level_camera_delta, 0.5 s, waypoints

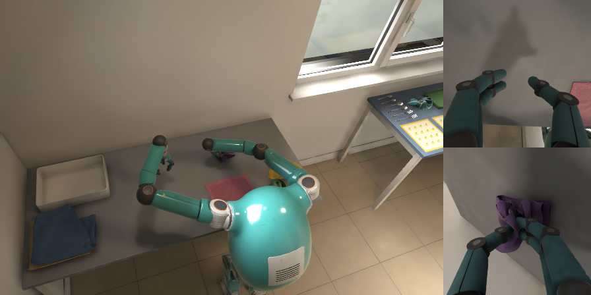R 111 1516 1261, 41 80 44, -69 59 -42, 0, tips 0 -12 145, 12 4 147, -12 4 146. L -229 1418 1029, 0 100 -1, 94 0 34, 36, tips 0 27 145, 12 -26 146, -12 -26 147. Base. Camera 1567, 5 76 65, 100 -7 0

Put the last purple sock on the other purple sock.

R491500494498499503500t500531482i500476486m500478487 L500500500500500500501t500500500i500500500m500500500 B500500500
